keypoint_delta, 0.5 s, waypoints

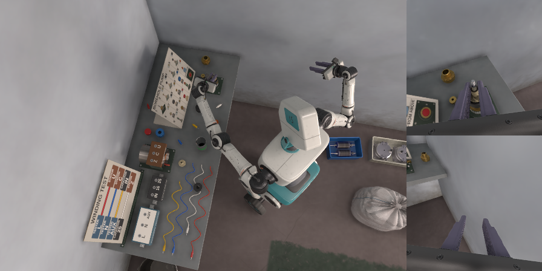R 604 1746 944, -47 68 56, 76 0 65, 41. L -15 1775 907, 33 63 71, 91 -1 -42, 17. Base. Camera 1912, -4 96 28, 100 4 0

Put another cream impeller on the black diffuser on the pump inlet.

R500500500500501500500501500 L523483511452531493456531474 B500500500
